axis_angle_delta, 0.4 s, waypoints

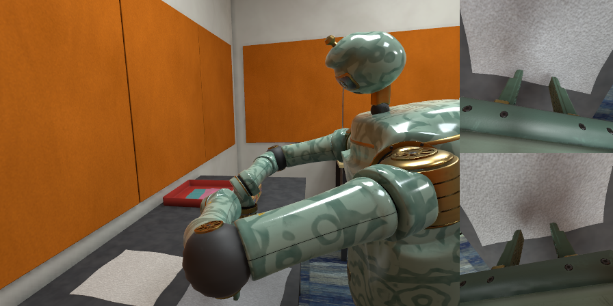R 430 -82 45, 0 -1 -100, 100 -6 0, 45. L 443 108 47, 0 -1 -100, -100 8 0, 45. Base. Camera 244 731 493, 26 -95 -17, -96 -26 -5

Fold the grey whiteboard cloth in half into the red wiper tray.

right position: -0.1 0.1 -3.1; rotation: 0.19 -0.04 -0.98 0.1
left position: 0.0 -0.1 -3.3; rotation: -0.47 -0.77 0.44 0.1
